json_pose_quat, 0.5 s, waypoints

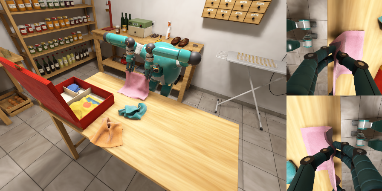R 423 -108 151, 1 0 -100, -100 0 -1, 0, tips 0 -7 146, 12 4 146, -12 4 147. L 422 64 146, 0 0 -100, 100 0 0, 0, tips 0 7 146, 12 -3 148, -12 -4 147. Base. Camera 1261 485 714, -68 -37 -63, -51 86 5
{"right": {"position": [0.423, -0.108, 0.151], "rotation": [0.004, -0.706, 0.708, -0.002], "gripper": 0.000, "thumb": [0.000, -0.007, 0.146], "index": [0.012, 0.004, 0.146], "middle": [-0.012, 0.004, 0.147]}, "left": {"position": [0.422, 0.064, 0.146], "rotation": [0.002, 0.706, 0.708, 0.000], "gripper": 0.000, "thumb": [0.000, 0.007, 0.146], "index": [0.012, -0.003, 0.148], "middle": [-0.012, -0.004, 0.147]}, "base": [0.000, 0.000, 0.000]}

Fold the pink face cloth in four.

{"right": {"position": [0.395, -0.108, 0.163], "rotation": [0.002, -0.706, 0.708, -0.001], "thumb": [0.000, 0.021, 0.129], "index": [0.012, -0.015, 0.136], "middle": [-0.012, -0.019, 0.134]}, "left": {"position": [0.394, 0.064, 0.158], "rotation": [-0.002, 0.706, 0.708, -0.005], "thumb": [0.000, -0.021, 0.129], "index": [0.012, 0.021, 0.134], "middle": [-0.012, 0.017, 0.135]}}
